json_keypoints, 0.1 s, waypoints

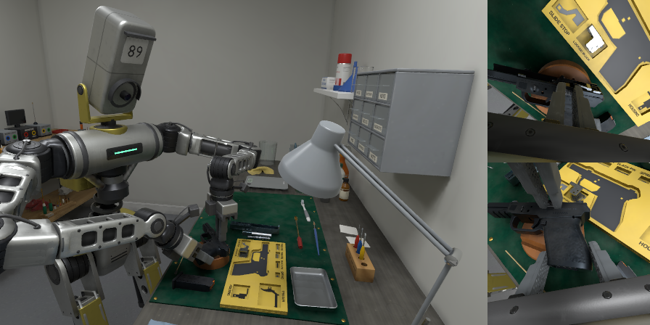R 369 30 935, 14 70 -70, 98 -20 0, 57. L 375 112 958, 0 0 -100, 88 -48 0, 11. Base. Camera 842 -518 1401, -51 82 -27, 84 54 4
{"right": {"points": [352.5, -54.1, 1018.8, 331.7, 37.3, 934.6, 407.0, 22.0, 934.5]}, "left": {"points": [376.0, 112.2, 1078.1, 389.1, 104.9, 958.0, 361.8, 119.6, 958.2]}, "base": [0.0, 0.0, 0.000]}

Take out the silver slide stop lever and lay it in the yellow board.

{"right": {"points": [353.0, -53.8, 1018.3, 336.9, 36.6, 934.1, 402.4, 23.5, 934.0]}, "left": {"points": [381.5, 112.6, 1078.1, 390.3, 109.0, 958.0, 372.8, 118.6, 958.1]}, "base": [-0.2, -0.1, 0.000]}
